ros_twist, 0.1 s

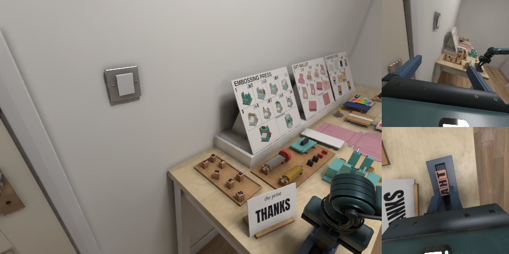R 329 -379 43, 12 -21 -97, -86 -51 0, 21. L 346 310 304, 65 -75 -9, -76 -65 -2, 110. Base. Camera 119 -13 517, 86 -13 -49, -15 -99 0

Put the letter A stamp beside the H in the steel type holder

right_twist: {linear: {x: 0.004, y: -0.001, z: 0.001}, angular: {x: 0.00, y: 0.00, z: 0.00}}
right_gripper: {position: 0.036}
left_twist: {linear: {x: 0.000, y: 0.000, z: 0.000}, angular: {x: 0.00, y: 0.00, z: 0.00}}
left_gripper: {position: 0.110}
cmd_vel: {linear: {x: 0.000, y: 0.000}, angular: {z: 0.00}}
